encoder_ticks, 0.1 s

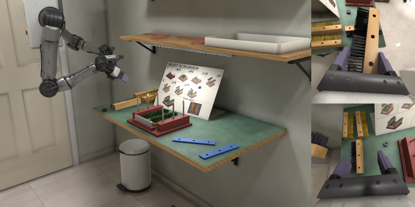R joints -14 -8 13 132 23 -75 146, 397 -228 205, 72 27 -64, 35 -94 0, 70. L joints 42 44 -71 110 -93 42 -44, 417 59 213, 0 -80 -60, -100 0 -1, 69. Torso joints 527. Base. Camera -114 -1994 638, 36 88 -31, 92 -39 -3
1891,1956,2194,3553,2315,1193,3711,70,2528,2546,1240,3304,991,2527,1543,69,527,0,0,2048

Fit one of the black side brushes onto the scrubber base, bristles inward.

1896,1970,2188,3548,2338,1181,3698,92,2512,2537,1236,3281,997,2515,1514,57,527,0,0,2048
